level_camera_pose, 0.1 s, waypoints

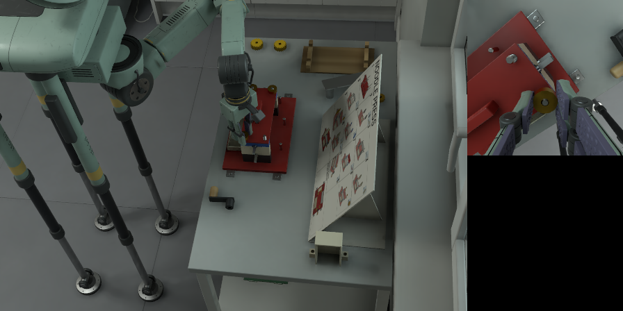R -128 1429 1135, 0 100 0, -72 0 -69, 24. Base. Camera 1560, -9 80 59, 99 11 0
R468857534500600500428500431024 B500500500

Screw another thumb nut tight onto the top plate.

R468857534500600500402500519015 B500499500
